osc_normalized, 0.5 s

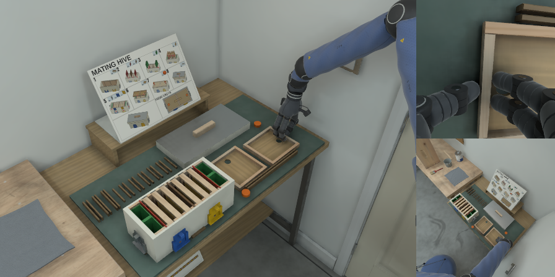R -99 -1017 39, 16 4 -99, 95 25 16, 13, tips 0 -19 176, 15 17 178, -15 17 178. Base. Camera 818 -18 1189, -36 -65 -66, -87 49 -1

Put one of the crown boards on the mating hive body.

[0.001, -0.001, -0.003, 0.000, 0.000, 0.000, 1.00, 0.000, 0.144, -0.066, 0.000, -0.120, -0.047, 0.000, -0.116, -0.052, 0.000, 0.000, 0.000]
